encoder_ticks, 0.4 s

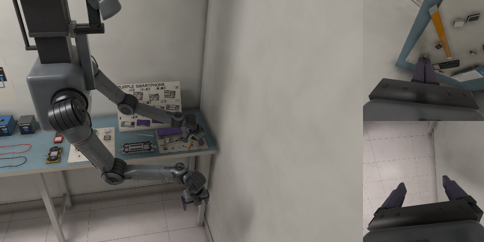R joints 18 -5 17 84 38 -99 34, 515 -317 56, 11 24 -97, 99 5 13, 94. L joints 35 -1 -26 48 8 -62 38, 680 159 18, 40 16 -90, -36 93 0, 7. Torso joints 561. Base. Camera 239 -1137 1106, 19 80 -56, 98 -21 3
2250,1996,2238,3004,2479,920,2432,94,2451,2041,1752,2594,2136,1341,2478,7,561,0,0,2048

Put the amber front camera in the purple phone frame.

2249,1996,2238,3005,2479,920,2432,94,2430,2055,1758,2677,2134,1279,2464,7,561,0,0,2048
